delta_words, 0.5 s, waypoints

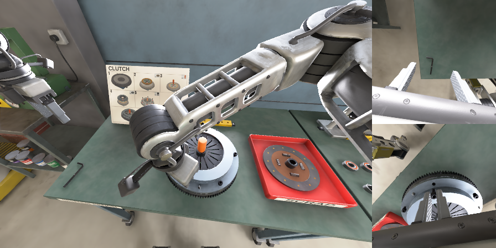R -21 338 146, 11 98 14, -81 0 59, 12. L -419 262 298, 0 100 -1, 94 -1 -34, 72. Base. Head 0 45. Camera 494, 0 71 71, 100 0 0

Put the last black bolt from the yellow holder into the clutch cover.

R right 3 down 28 away 4 tipaway 0 close 12 L right 0 B500500500
